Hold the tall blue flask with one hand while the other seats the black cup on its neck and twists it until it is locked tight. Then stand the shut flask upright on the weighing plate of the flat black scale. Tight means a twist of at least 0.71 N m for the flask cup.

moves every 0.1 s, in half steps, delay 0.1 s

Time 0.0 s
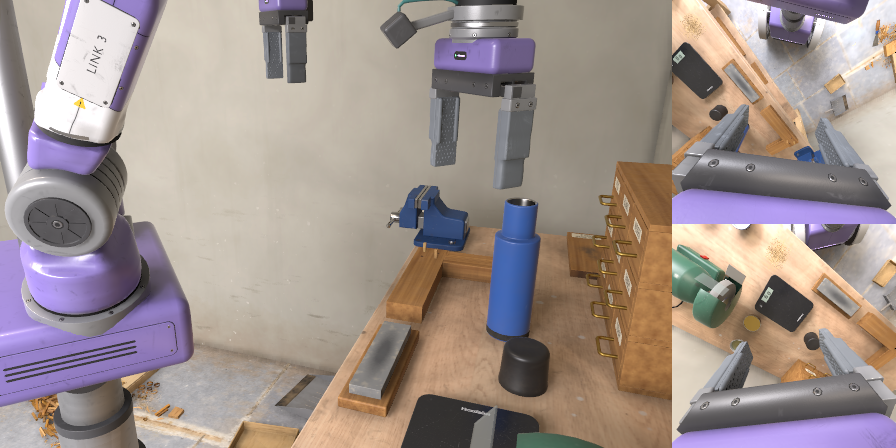C519 R533533388500600500458500591094e459473384 L478516479500600500458500591094e406465499

hold
R502506504 L508506500500502496500
R506514510500502500500 L518518500502504492500
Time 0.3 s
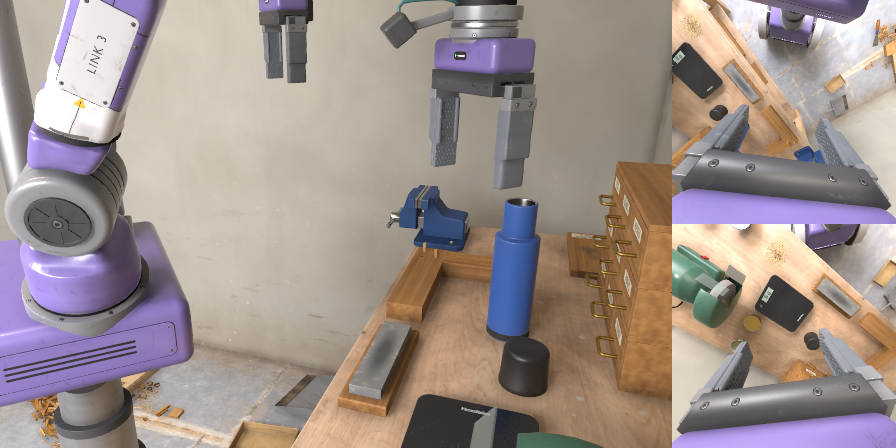C519 R533533388500600500458500591094e459473384 L478516479500600500458500591094e406465499

R514526518 L536534501502506484500
R523538523500504498500 L554548501501510476500
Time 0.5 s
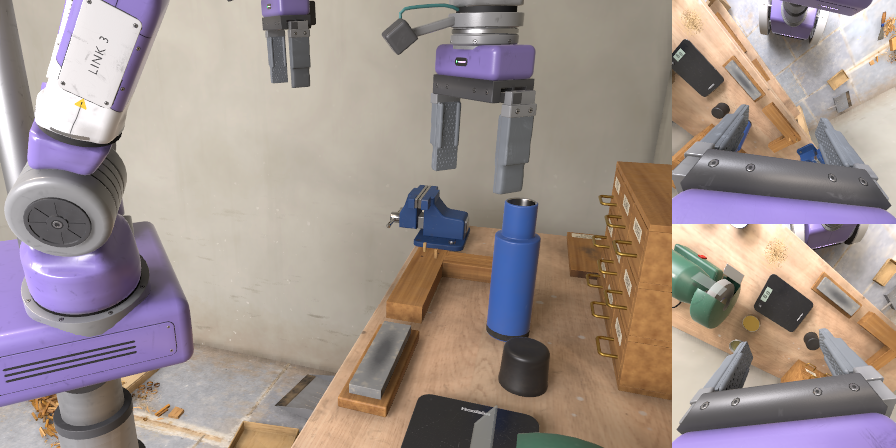C519 R535536390500600500459500591094e460474385 L482520479507600501461502592094e406465499

R527550531500504498500 L566558500503512470500
R531558537502506498500 L572564500503512466500
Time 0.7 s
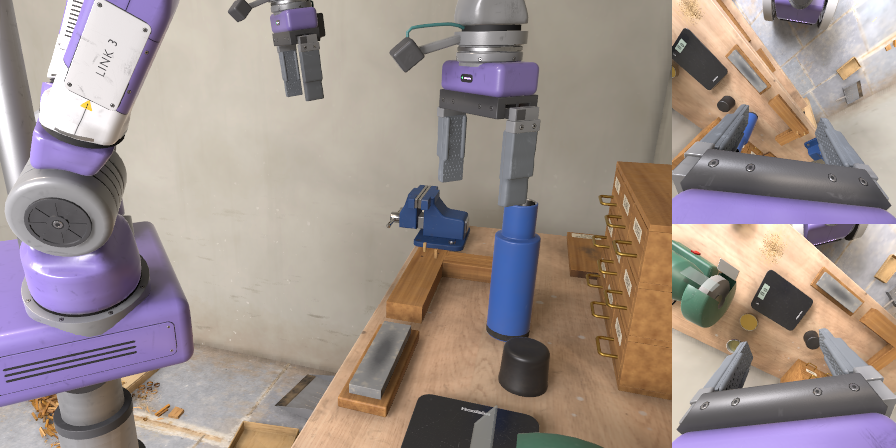C519 R538542394501600500460500592094e463475386 L489527479517598501465505594094e407466499

R535562539502506498500 L576568498503514464500
R535564541500506498500 L576566498503514464500
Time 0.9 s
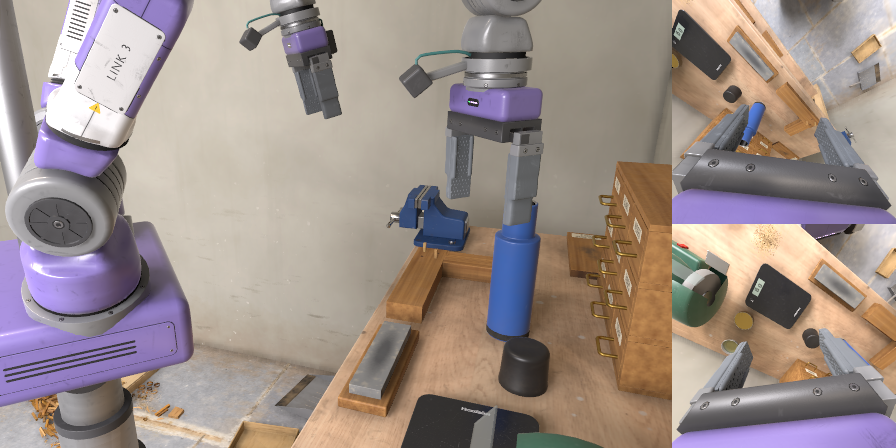C519 R541547397501600501462500593094e465477387 L495532479527596501469507595094e407466499

R535564541500506496500 L576566500503514464500
R535564541502506496500 L576566500503514464500
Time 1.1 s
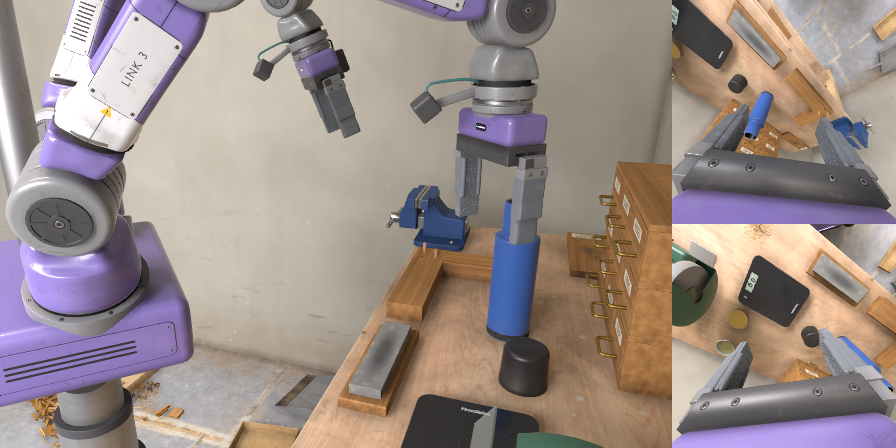C519 R545556403502600500465500594094e472481390 L505541479543590500477510597094e411467499

R533564541502506498500 L576564498505514464500
R533564541502506498500 L574564496505514464500
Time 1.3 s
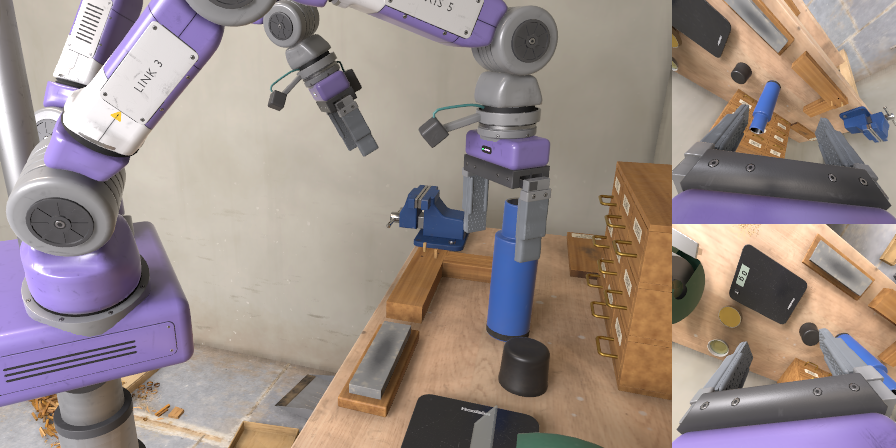C519 R548561406503600501467500594094e474482391 L511547479551586500482511598094e413468499

R533560537500506496500 L570560496503514466500
R531554533500506496500 L564556496501512470500
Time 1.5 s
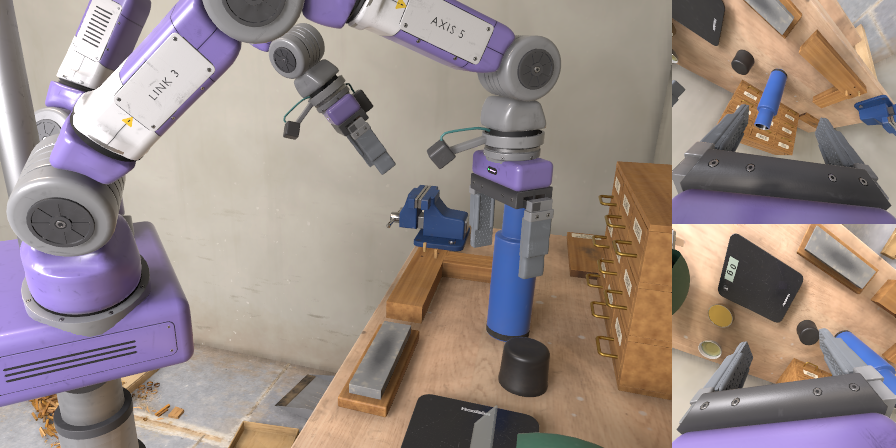C519 R552568410504600501469500595094e479486394 L520554478562578498489511599094e419470496

R529552533502506498500 L558554495501512472500
R531558535502506498500 L564554494503512468500e565548366
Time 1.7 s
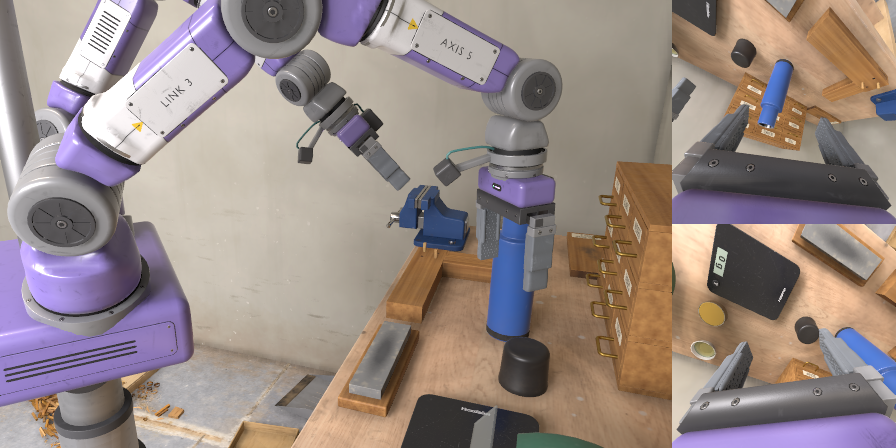C519 R555574414505600501471500596094e482490397 L526560478570572495494512599094e424472489

R535562539500506498500 L572554496505514464500e575572378
R535564541500506498500 L576554500505514462500e582592406
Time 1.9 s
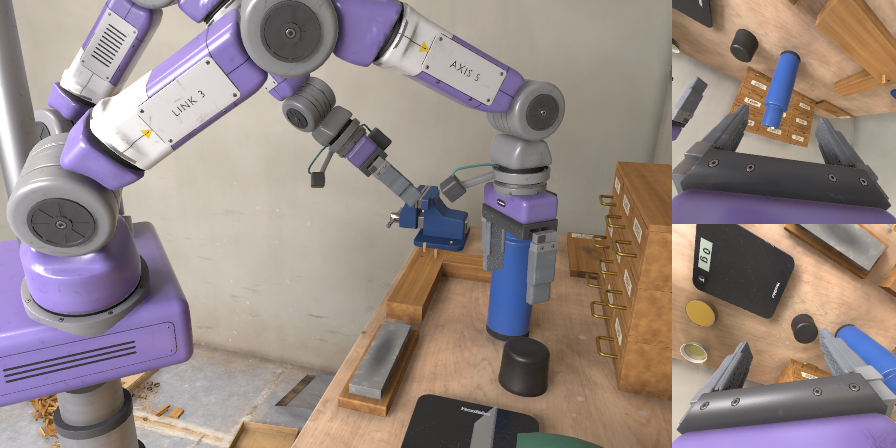C519 R560582419505600501474500597094e488498402 L535568477579560491503511599094e436481470

R535564543500506496500 L574558500505514462500
R533564541500506496500 L572560498505512464500
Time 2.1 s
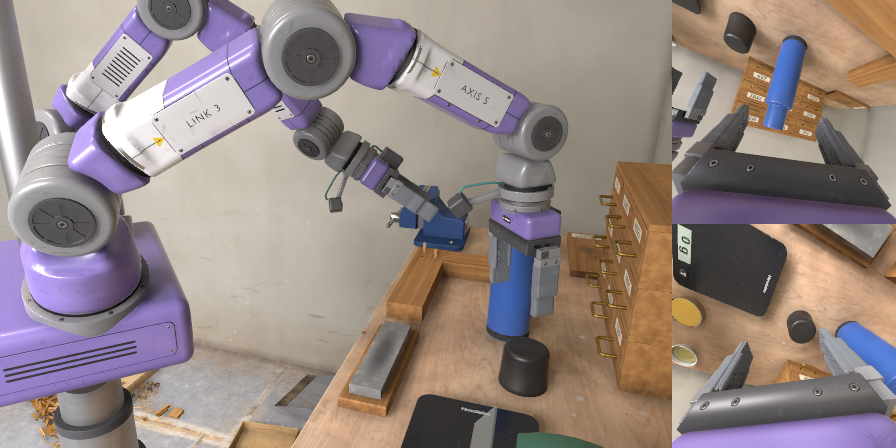C519 R563588423506600501476500597094e490501403 L541573477585552488508509599094e440486465

R533562537502506498500 L570560496503512464500
R531556535502504498500 L568556498503514466500
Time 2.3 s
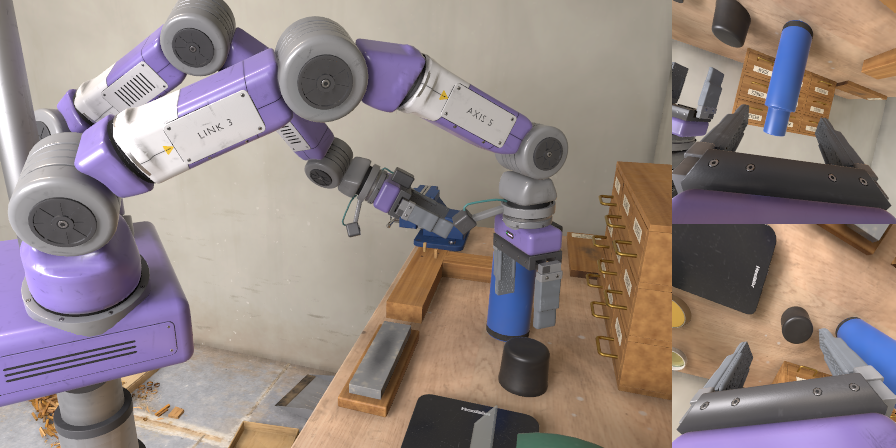C519 R566594427507600501478500598094e494507407 L549579476590541485514506599094e449498461

R525546529500504498500 L560552499503512470500
R517530522500504498500 L540538497501508478500
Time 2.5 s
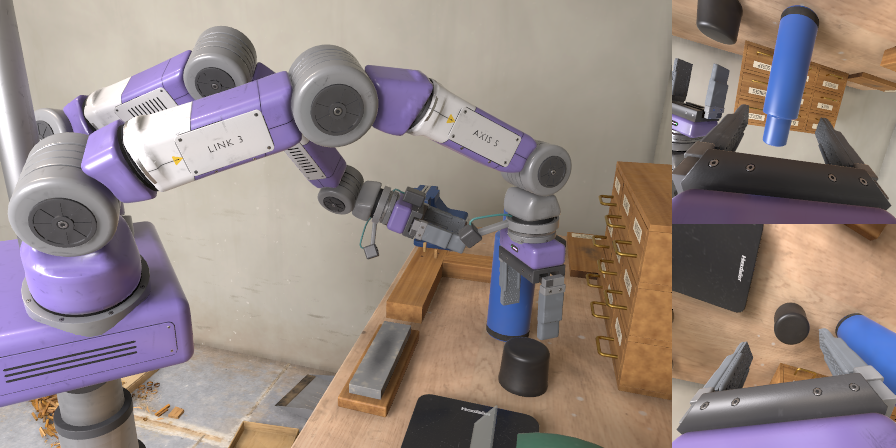C519 R569601431508600502479500598094e497515410 L556585476593530481519503598094e455510461

R508518512 L524524497502504484500
R504508506 L512510498
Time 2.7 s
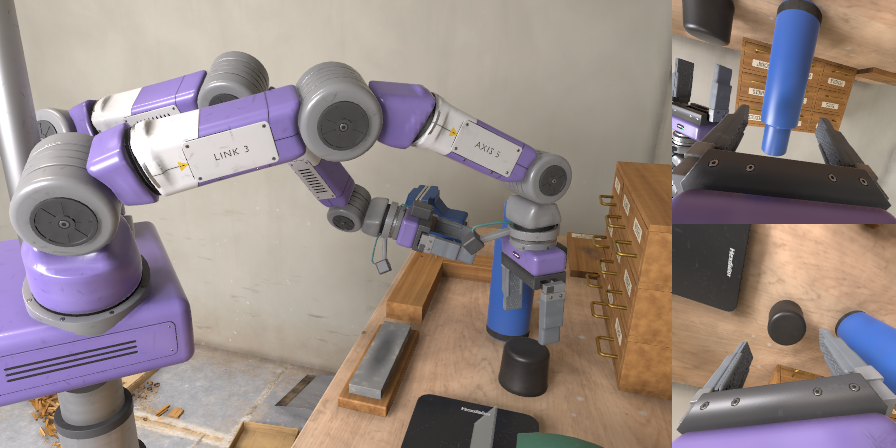C519 R571603433508600501481500598094e498520413 L560589476595523479522501598094e459519463

R504504502 L506506498500502496500
R502502502
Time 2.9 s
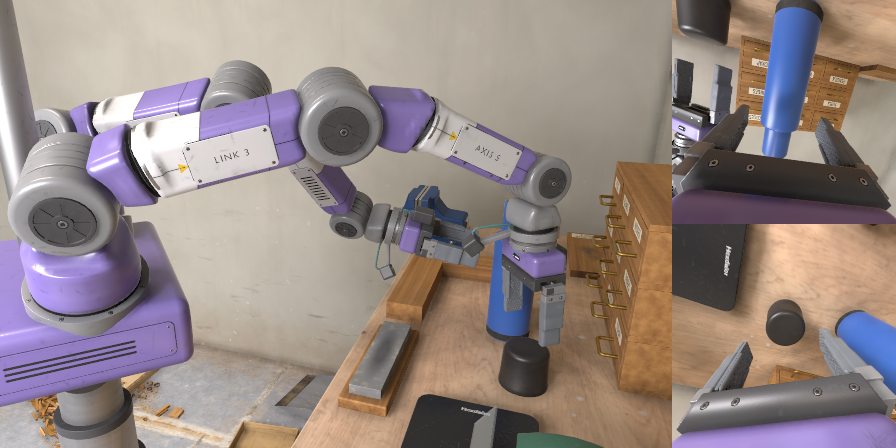C519 R571604433508600502481500598094e498521414 L561590476595521478522500597094e460523463

hold
hold
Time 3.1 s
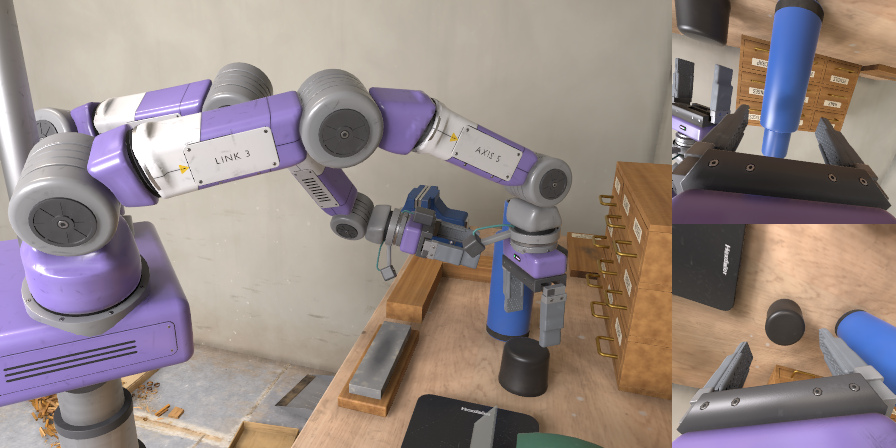C519 R572604434508600502481500598094e498522414 L561590476595520478523500597094e461523464

R500502500
R500518500
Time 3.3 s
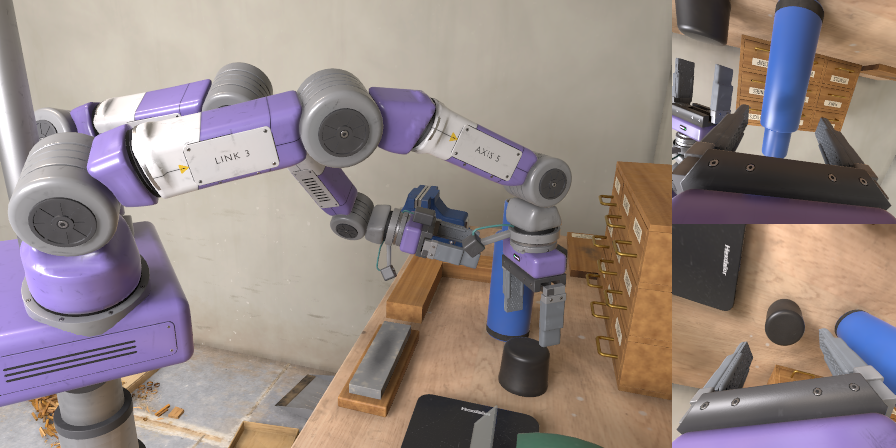C519 R572604433508600502481500598094e498522414 L561590476595520478523500597094e461523464

R502536502
R502556502500500502500
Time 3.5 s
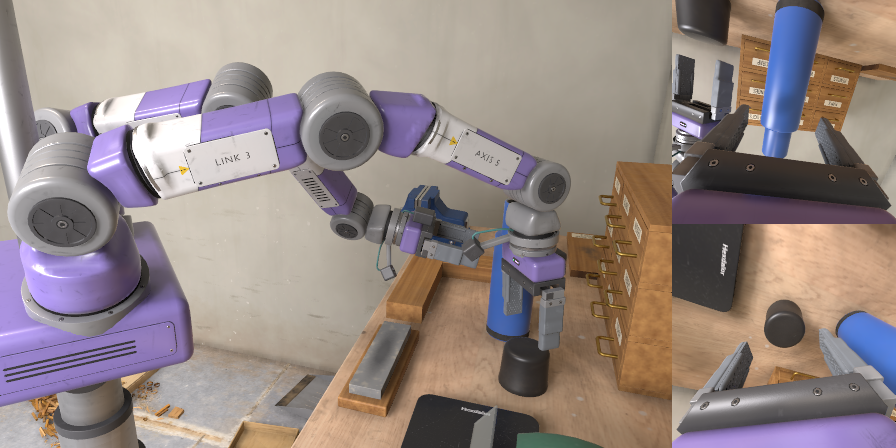C519 R572607434508600502481500598094e498523414 L561590476595520478523500597094e461523464

R502568502
R502562502500500502500
